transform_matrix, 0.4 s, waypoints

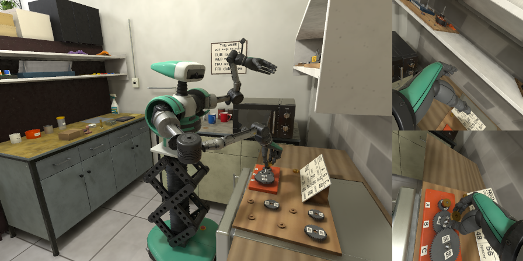R 527 -64 951, 1 0 -100, 50 87 0, 20, tips 15 29 124, 24 64 126, 6 64 125, -10 43 56, -22 41 51. L 469 210 1399, 73 -55 -41, -59 -81 4, 96, tips 15 12 123, 21 -106 124, 4 -106 125, -13 -107 122, -28 -104 102. Base. Camera 593 -1080 1409, -39 88 -28, 92 40 -3
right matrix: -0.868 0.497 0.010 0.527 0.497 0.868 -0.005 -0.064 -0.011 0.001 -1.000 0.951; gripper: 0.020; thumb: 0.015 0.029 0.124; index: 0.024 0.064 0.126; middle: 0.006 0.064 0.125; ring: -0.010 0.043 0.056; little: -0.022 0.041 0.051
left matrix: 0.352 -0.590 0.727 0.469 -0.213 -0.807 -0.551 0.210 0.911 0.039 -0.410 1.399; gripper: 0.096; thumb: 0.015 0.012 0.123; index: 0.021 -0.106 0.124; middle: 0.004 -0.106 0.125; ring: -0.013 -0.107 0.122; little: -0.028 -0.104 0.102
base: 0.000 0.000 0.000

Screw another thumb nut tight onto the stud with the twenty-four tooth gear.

right matrix: -0.869 0.495 0.000 0.517 0.495 0.869 -0.005 -0.072 -0.003 -0.005 -1.000 0.953; gripper: 0.006; thumb: 0.018 0.057 0.114; index: 0.022 0.049 0.120; middle: 0.006 0.053 0.120; little: -0.021 0.041 0.051
left matrix: 0.353 -0.589 0.727 0.470 -0.213 -0.808 -0.550 0.211 0.911 0.039 -0.410 1.399
